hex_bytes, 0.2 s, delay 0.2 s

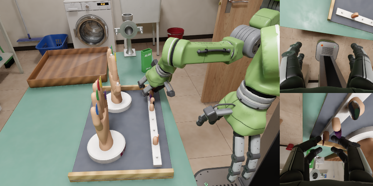R 26 450 650, -29 82 50, -86 0 -51, 24, tips 18 -20 147, 18 20 146, -18 20 147, -18 -20 147. L 180 379 303, -14 99 9, -22 -12 97, 126, tips 18 74 147, 18 -74 147, -18 -74 147, -18 74 147. Base. Camera 1366, -2 59 81, 100 3 0

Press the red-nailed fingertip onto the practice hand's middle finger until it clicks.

8077FF81B800800800D8E8008328008007D67FF8007D17FF8008377FF800800800800800800000800800800800800800800800800800800800800800800
